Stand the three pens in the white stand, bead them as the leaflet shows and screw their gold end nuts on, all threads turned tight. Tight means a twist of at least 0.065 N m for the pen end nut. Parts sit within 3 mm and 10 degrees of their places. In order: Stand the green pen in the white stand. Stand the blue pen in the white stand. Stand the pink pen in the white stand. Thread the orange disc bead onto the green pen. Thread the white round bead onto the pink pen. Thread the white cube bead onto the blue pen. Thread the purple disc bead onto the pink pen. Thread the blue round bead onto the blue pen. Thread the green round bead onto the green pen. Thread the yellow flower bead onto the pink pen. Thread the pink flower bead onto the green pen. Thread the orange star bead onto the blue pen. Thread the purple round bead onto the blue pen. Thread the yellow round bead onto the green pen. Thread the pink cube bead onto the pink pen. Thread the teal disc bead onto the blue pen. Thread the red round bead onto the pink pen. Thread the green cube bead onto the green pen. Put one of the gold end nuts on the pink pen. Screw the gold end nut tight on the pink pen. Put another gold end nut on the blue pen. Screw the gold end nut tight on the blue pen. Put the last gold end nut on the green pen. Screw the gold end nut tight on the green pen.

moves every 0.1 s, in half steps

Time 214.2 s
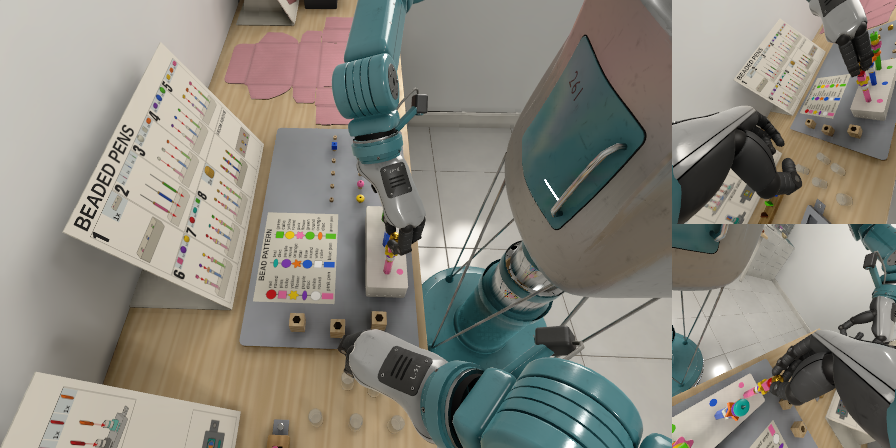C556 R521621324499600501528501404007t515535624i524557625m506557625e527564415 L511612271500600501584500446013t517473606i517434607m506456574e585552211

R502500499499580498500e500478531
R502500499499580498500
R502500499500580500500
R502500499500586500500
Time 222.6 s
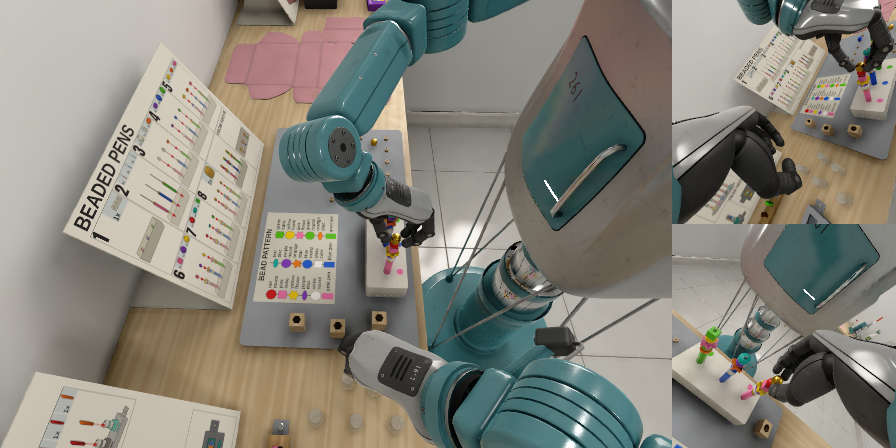C556 R521621323501600499600499500012t515533625i524560626m507560626e532565379 L511612270500600500585500447013t517473606i517434607m506456574e585552211

Rt500505500i500493500m500494500
Rt500501499i499498499m500499499
Rt501506498i499497498m499498498
Rt501511497i499497498m499497498
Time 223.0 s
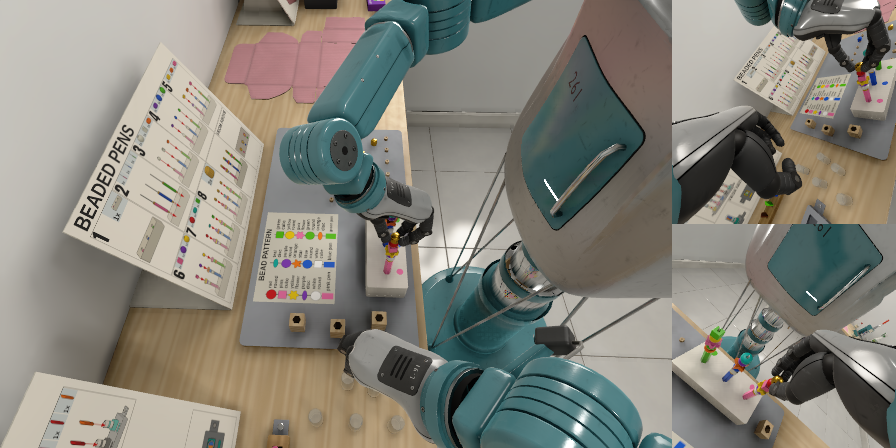C556 R521621324500600500600500502009t515534625i524557626m507558625e532565378 L511612271500600500584500446013t517473606i517434607m506456574e585552211

Rt502512496i499495498m499496498
hold
Rt501510497m500495498
R500500500500532500500i498494498
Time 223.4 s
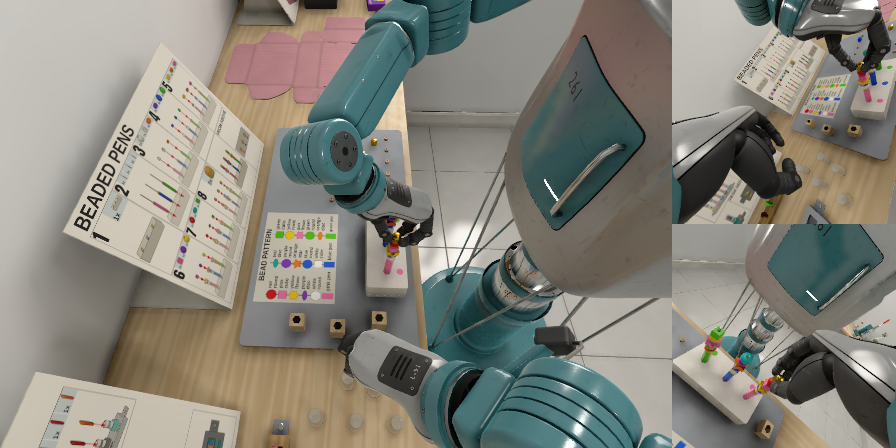C556 R521621324500600500600500501007t515536624i524557625m506558625e532565378 L511612271500600500584500447013t517473606i517434607m506456574e585552211

R500500500500576500500e476512586
R499500503500604500500
R499500503500612500500e483508627
R500500500498612501500
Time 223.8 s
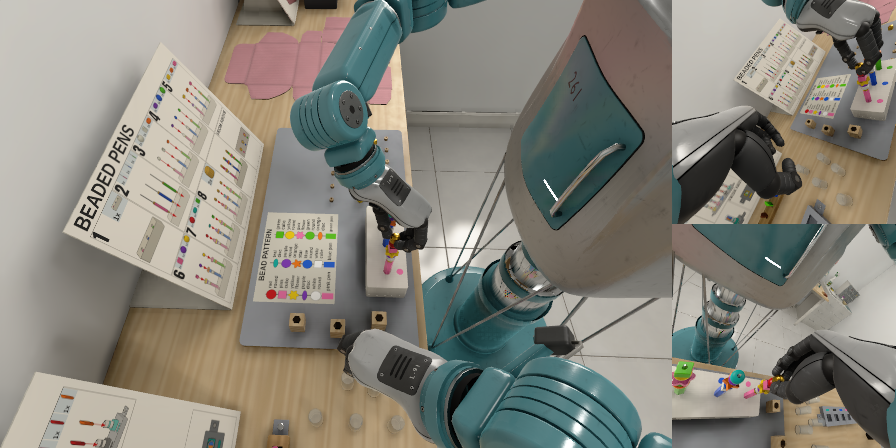C556 R521621324499600501580501440007t515536624i524557625m506558625e528567399 L511612271500600501584500446013t517473606i517434607m506456574e585552211

R500500500497612499500
R500500500497604499500
R500500500497590499500e500464558
R500500500497582499500e500472536
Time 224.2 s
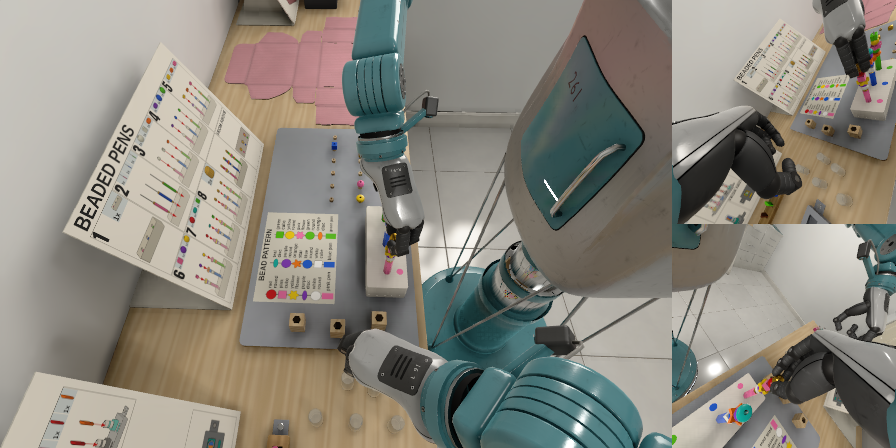C556 R521621324500600501525501403007t514536624i524557625m506558625e527563416 L511612271500600501584500446013t517473606i517434607m506456574e585552211

R503500501499580498500
R503500501499580498500e504510512
R500500500500582500500
R499500498500594500500
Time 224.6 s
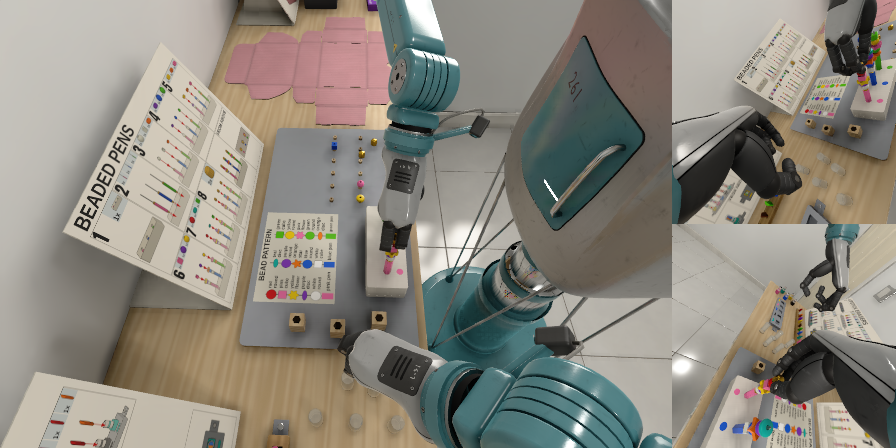C556 R521621324501600501461501408007t514536624i524557625m506558625e528564419 L511612271500600500584500447013t517473606i517434607m506456574e585552211

R499500498498606501500
R499498498499612503500
R499500498501614502500e506534410
R499500498501614502500
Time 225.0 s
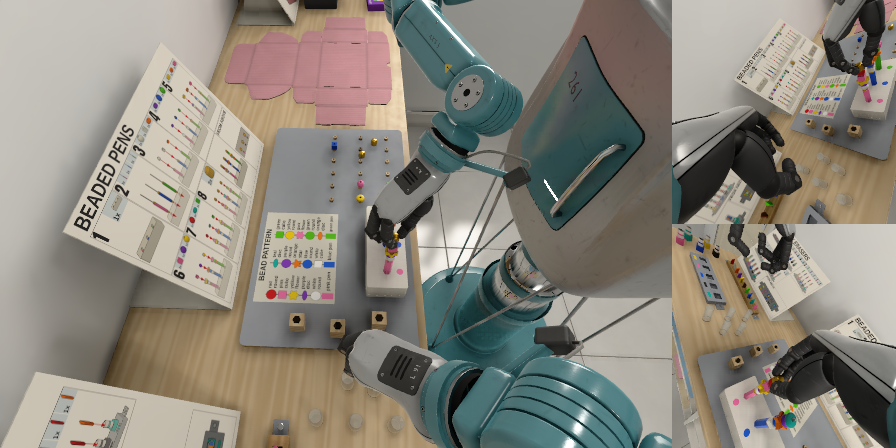C556 R521621324501600499411500454007t514536624i524557625m506558625e529572406 L511612271500600500584500447013t517473606i517434607m506456574e585552211

R500498500503602501500t501507498i500496499m500497499
R501500502502562499500t500502500i500499500m500499500
R501500502502524499500t500499500i500501500m500501500
Rt500499500i499502500m500501500
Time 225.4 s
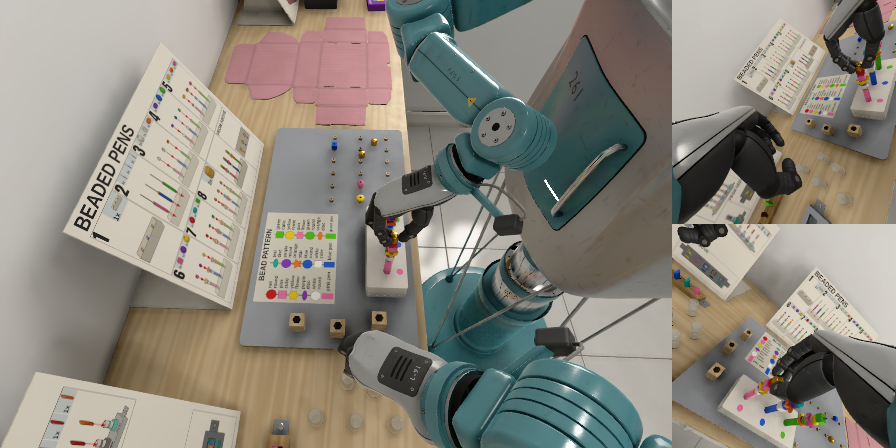C556 R521621324500600499401500511009t514534625i524557626m506558625e532577393 L511612271500600500584500447013t517473606i517434607m506456574e585552211

R500500500503490501500t500498500i499502500m500502500
R499500498500450500500t500498500i500503500m500503500e486478543
R500502500500410500500t501496500i500504500m500504500
R501500502500392500500t501497500
